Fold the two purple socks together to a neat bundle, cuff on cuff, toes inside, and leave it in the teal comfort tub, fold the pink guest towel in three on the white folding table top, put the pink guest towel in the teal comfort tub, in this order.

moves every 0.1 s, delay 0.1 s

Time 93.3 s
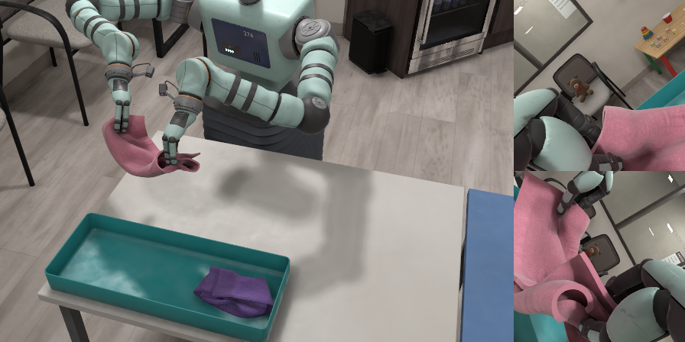C540 R418708535488592463523467409005t516533603i519550605m503551605e376675633 L452708505486597480519522596002t513474605i517458605m502460606e533699539

B518474557
B515478548
B511484536
B507490523
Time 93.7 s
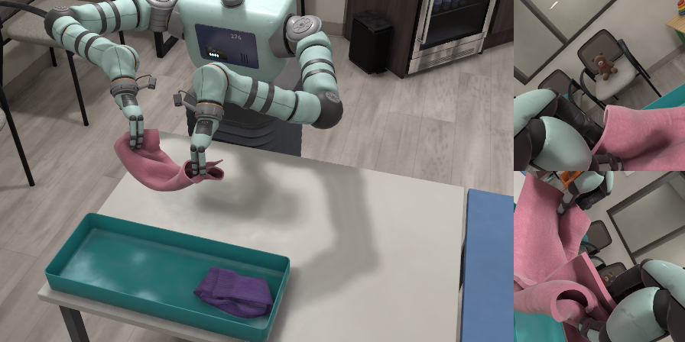C540 R428708520495592462539467414004t516533603i519550605m503551605e369675610 L467708497490597478501522597002t513473605i517458605m502460606e541699545

B503495510
Rm501493498
L502498502
hold
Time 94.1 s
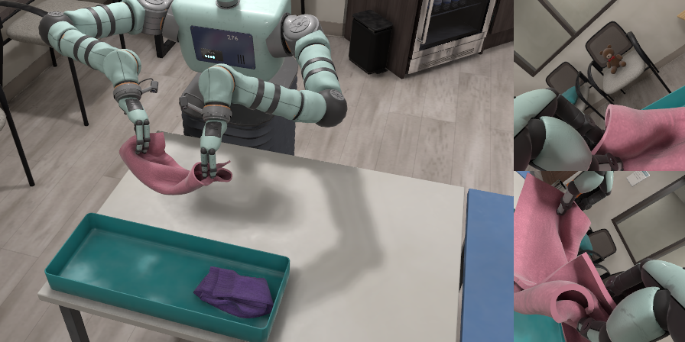C540 R432707517497592462543467416004t517533603i519550605m503550605e368675604 L472708495491597477497522597002t512473605i517458605m502460606e542699546

Rt498516494i498486495
hold
Rm500493497
Rt499517493i500484494
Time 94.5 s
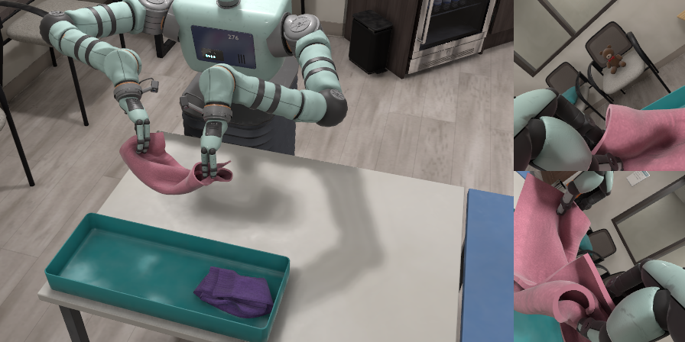C540 R432708517497592462543467416004t516533603i517551605m504550605e369675604 L472708495491597477497522597002t512473605i517458605m502460606e542699546

hold
hold
Rm500492497
R500501501 L500500501
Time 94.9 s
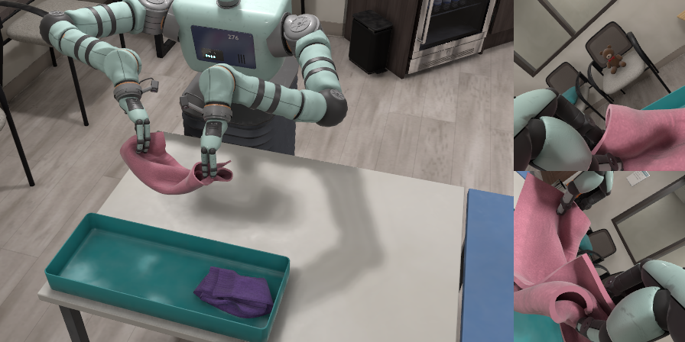C540 R432707517496592462543467416004t517533603i519550606m504550605e368675604 L472708495491597477497522597002t512473605i517458605m502460606e542699546

R500507500e499517495 L500507500e497511498
R500515500501500500500m500492496e497531492 L500516500501500500500e496523494
R500523499e495540490 L500524499e496531491
R500528499e494542490 L499527499e497533491
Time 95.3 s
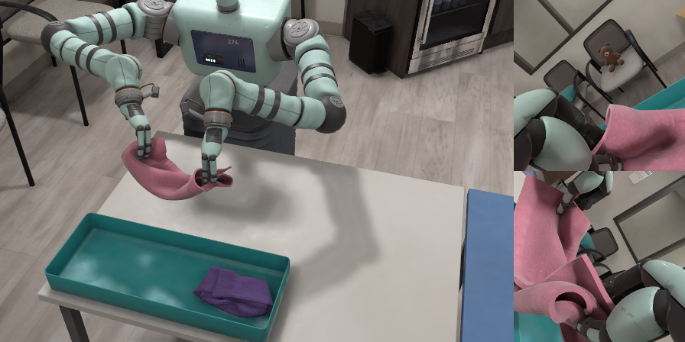C540 R432713517496593463543468416004t517533603i519550606m503550606e368682603 L472714495491597479497521598002t512473605i517458605m502460606e542704546

R500526500e494539491 L500525500e498530491
R500520502e495535491 L501520502e499526491
R500517503500500500500e495532491 L501517503500500499500e499523490
R501517502e496532490 L500517502e499522489
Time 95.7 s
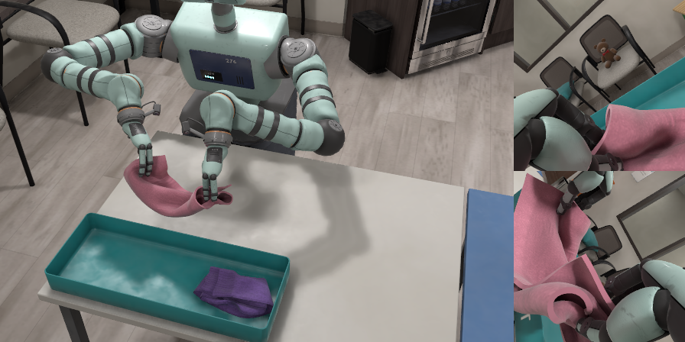C540 R431725516496593463543468416004t517533603i519550606m503549605e365699599 L471726494491597478497521598002t512473605i517458605m502460606e542717542

R501518501e496533490 L500518502500500500500e500521489
R500516501e496530490 L501515502e501517489
R501512503499500500500e496528490 L501511502e502512489
R501506504e497526489 L501506503499500500500e502506489
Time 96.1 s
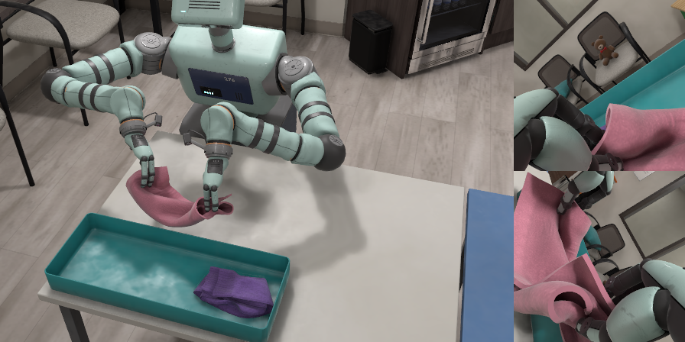C540 R431733517497593463543468416004t517533603i519550606m503549605e363712595 L471734495491597479497521598002t512473605i517458605m502460606e543725537

R501498503499500500500e499515493 L501498504e503496494
Re501505497 L501495503e502494499
R502495503
hold
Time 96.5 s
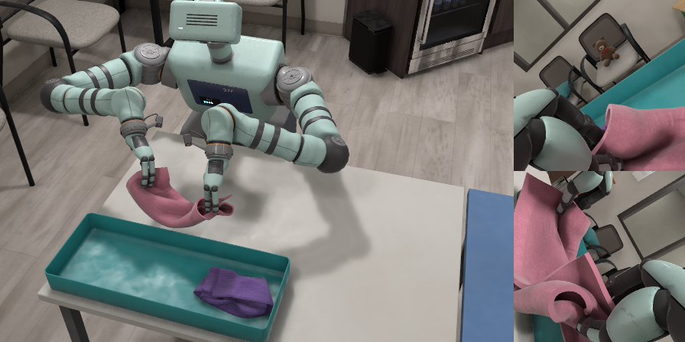C540 R432733517497592462543467416004t517533603i519550606m503549605e362718592 L472734495491597477497522597002t512473605i517458605m502460606e545724534

L500501501
hold
hold
hold
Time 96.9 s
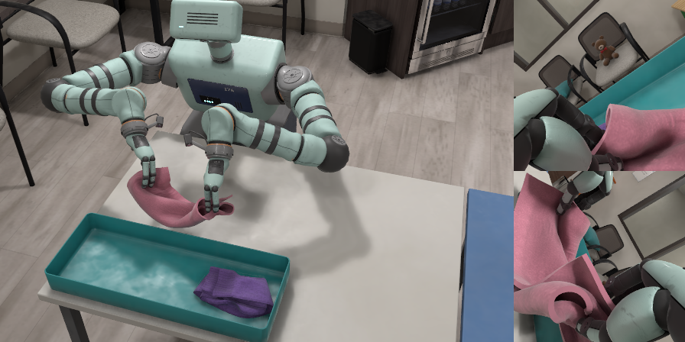C540 R432734517497592462543467416004t517533603i519550606m503549605e362718592 L472735495491597478497522598002t512473605i517458605m502460606e545724534

R492499493499499501500 L494498495500498501500
R484500482500497501500 L486499487500497501500
R478501474500497500500 L480501481500496501500
R475501470500497501500 L478501478500495502500
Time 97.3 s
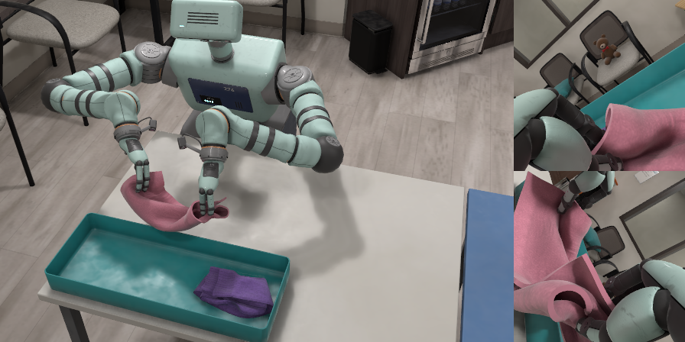C540 R427734512497592462545468417004t517533603i519550606m503549605e362719592 L468735491491597478494522597002t512473605i517458605m502460606e541724534

R474500469500496501500 L478500477500495502500
R474499470500496501500 L479499478499495502500
R474499470499497501500 L478499478499495502500
R475500470499497501500 L478501478500495502500
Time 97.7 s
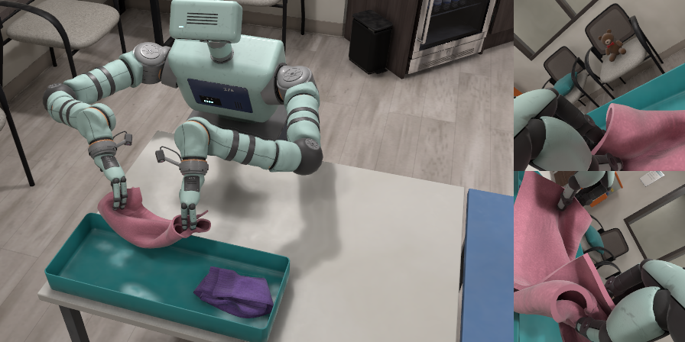C540 R416735497498593463550469419004t517533603i519550606m503549605e363721591 L458735480490597478486521597002t512473605i517458605m502460606e528725532

R476505471500496502500 L479504478500495502500
R478510474500497502500 L482509480499495501500
R486516482499498501500 L488516487499497501500
R493521491 L494521493
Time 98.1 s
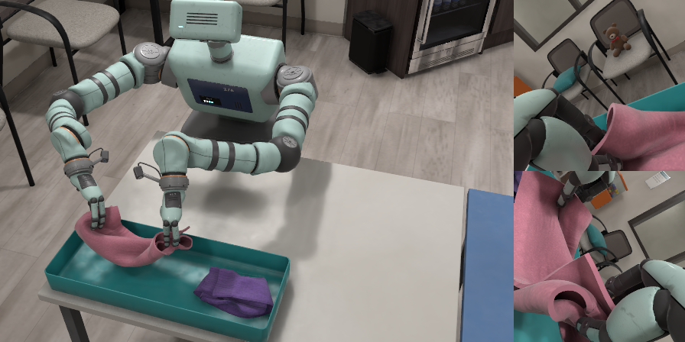C540 R406739485498593463555470422004t518533603i519550606m503549605e369723586 L449739471491597478479520596002t512473605i517458605m502460606e515723534

R498523496 L498524497
R500524498 L500525499
R501525499 L500525499
R500525499 L500525499
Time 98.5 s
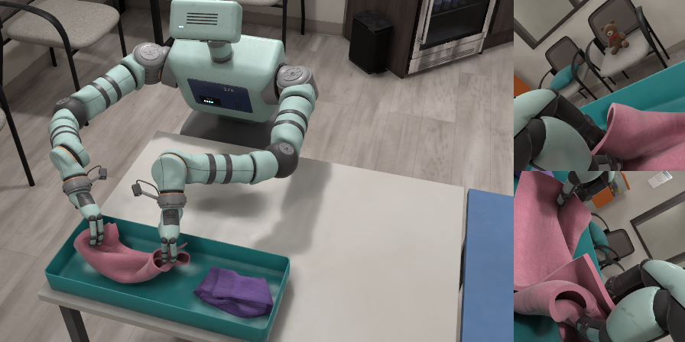C540 R404750482498593462555470422004t518533603i519550606m503549605e370729585 L448750469490597477478520596002t512473605i517458605m502460606e514729534

R500524499 L500524499
R500521500 L500521499
R501512501 L500512500
hold
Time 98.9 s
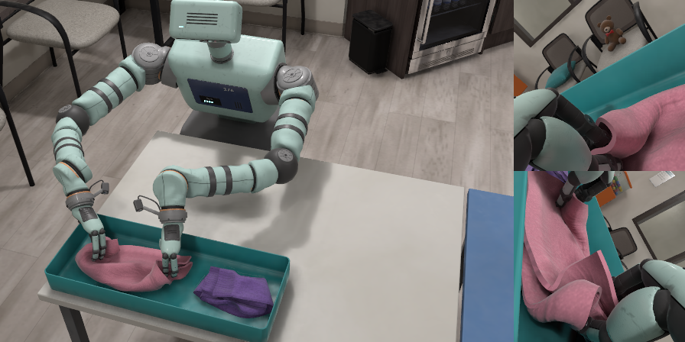C540 R404760482498593462555469422004t517533603i519550606m503549605e371735585 L448760468490597477478520596002t512473605i517458605m502459606e514734535

Rt498518492
hold
hold
R500498501 L502499501i499516492
R499498502t497509496i498492497m501499498 L503499500t502483494i500507497m502502498
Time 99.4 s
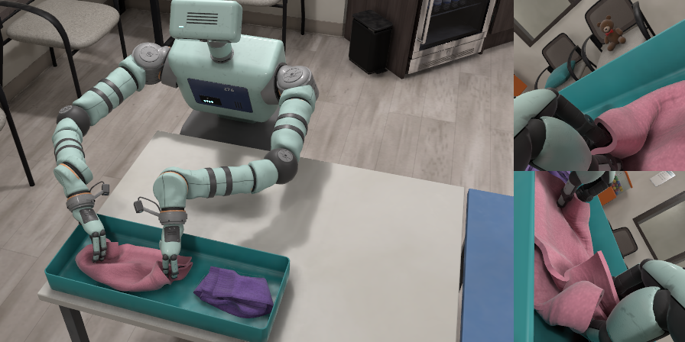C540 R404760482498593462555470422004t517533603i519550606m503549605e371736585 L448761468490597477478520596002t512473605i517458605m502459606e514734535

R498498503t496490501i498508500m501512500 L504499499500499500500t501503499i501487501m500485501
R498498503t495476501i499519500m501520500 L504498499t501519500i500475501m501474500
R499498503t496474501i499521500m500518501 L503498499t500523500i500471499m501473500
R499497503t498479500i500518499m500515500 L503498499t500524500m502483499
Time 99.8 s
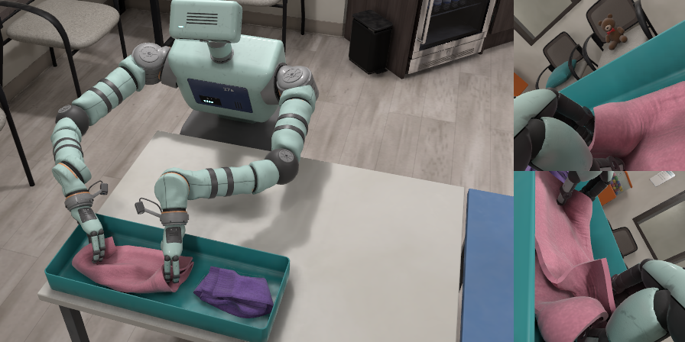C540 R403760482498593462555469422029t514520605i518561606m504563605e370736586 L449761467490597477478520595025t513480605i518443607m502442606e514735535

R499497504t499490500i500508500m500507500 L503498500t500518499m501490499e500497499
R499498504t500497500i500503500 L503498500t500514498
R498498503 L503499499t499510498i500499500
R498497503501501500500 L503498499
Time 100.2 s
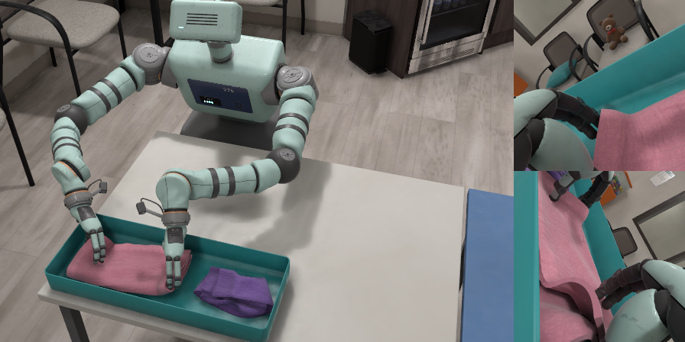C540 R402760483498592462555469422055t512505605i518573606m503573606e369736587 L450760466490597477478520595059t514499604i518427605m503428606e515733534

R498493504 L504494499t498502500i500502501m500501500
R497488504500500500500 L505488498t499491501i500505500m500503499
R497482505 L505483498t500482501i500510499m500505499
R497477505 L504478498t501476500i499513499m500507499
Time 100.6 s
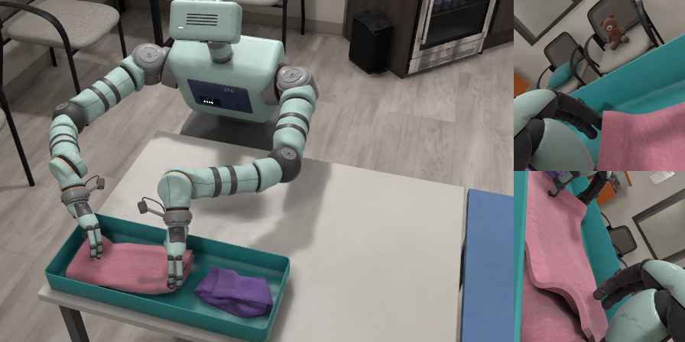C540 R401757484498593463555470422054t512505605i518573606m504573606e368735587 L451757465490597478478520595056t513498604i518430605m503429605e516732534

R498469504e500483498 L504469499t500499500i500495500m500497500
R499463505500501500500t500497500i500503500m500504500 L504463503499501500500i500492501m500496501
R500462514500505500500t500495500i500505500m500506500 L510462513499505500500t499515500i500485500m500490500
R502466524500510500500 L517464523500510500500t500511500i500490500m500492500
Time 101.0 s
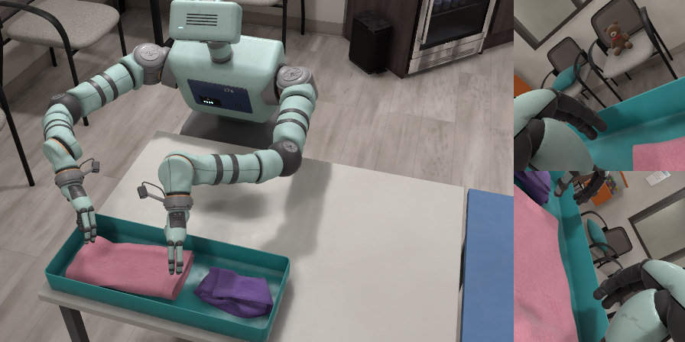C540 R399743486497593463553470421057t512504605i518574606m503574606e366727588 L453744465489597477479521596049t513490604i518430605m503429605e516727533

R503470534500514500500 L524469532500514500500m500494500e539494497
R502475540500516500500 L528474538500516500500e546496499
R502477542500517500500 L529477540501517500500e546497502
R501480540501517500500 L528479538501517500500
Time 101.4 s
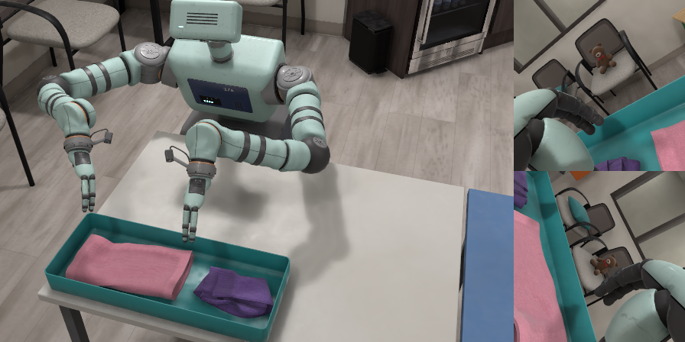C540 R400731501489592463535469412064t512501605i518578606m503578606e358719596 L463731479485596479500522598065t513499604i518422605m503422605e533724533

R501482533501514500500 L523481532501515500500
R501486526501511500500 L518486526501511499500
R501492515501506500500 L510492515501506499500
hold
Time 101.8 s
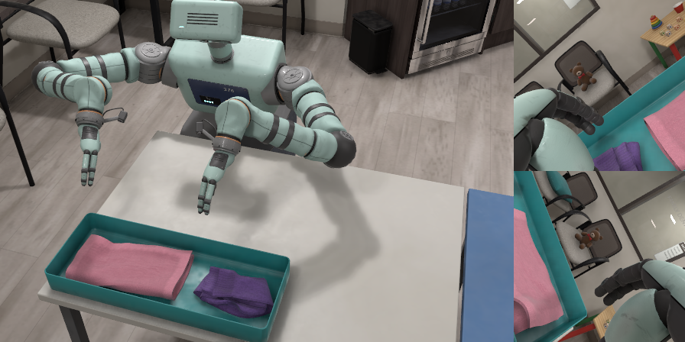C540 R400725514482592466517469406065t512501605i518578606m503578606e354711603 L472724492481597482519522596065t513499604i518422605m503422605e549722535

L500499501
R500499501 L500499501501500500500
R500498502
hold
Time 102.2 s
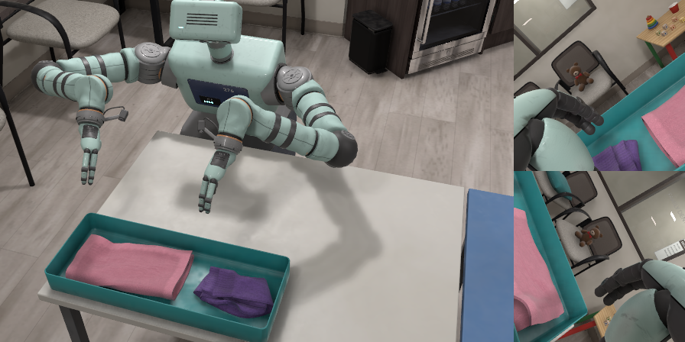C540 R399725515482593467517470406065t512501605i518578606m503578606e354711604 L472725492481597483520520596065t513499604i518422605m503422605e550721535

hold
hold
hold
hold
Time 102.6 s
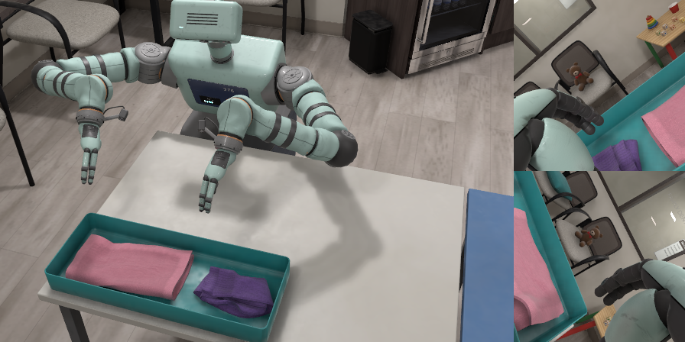C540 R399725515482593467517470406065t512501605i518578606m503578606e354711604 L472725492481597483520520596065t513499604i518422605m503422605e550721536

hold
hold
hold
hold
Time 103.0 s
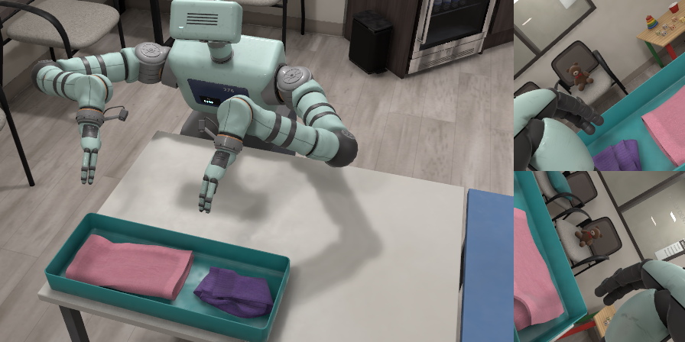C540 R399725515482593467517470406065t512501605i518578606m503578606e354711604 L472725492481597483520520596065t513499604i518422605m503422605e550721536

done
